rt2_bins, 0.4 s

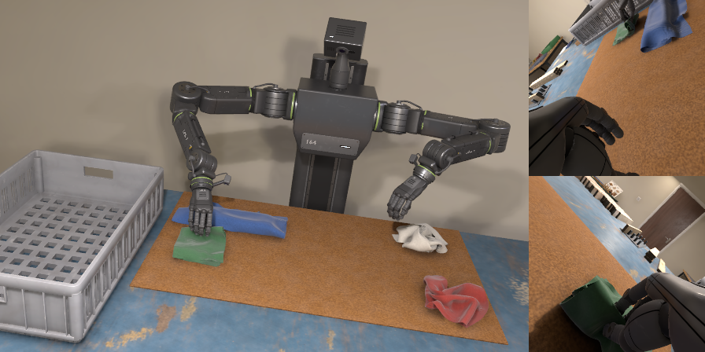R 584 -326 33, 23 6 -97, 94 25 24, 0, tips 15 38 103, 18 51 105, 2 45 106, -11 43 102, -24 44 92. L 445 211 108, 0 0 -100, -64 77 0, 41, tips 13 -13 105, 18 -65 105, 4 -66 105, -10 -66 102, -23 -68 92. Base. Camera 1856 -92 807, -91 -6 -41, -11 99 10

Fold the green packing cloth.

0 123 128 124 129 125 128 255 128 128 128 128 128 128 128 128 128 128 128 128 128 128 128 128 128 128 128 128 128 127 128 128 128 128 128 128 128 128 128 128 128 128 128 128 128 128 128 128
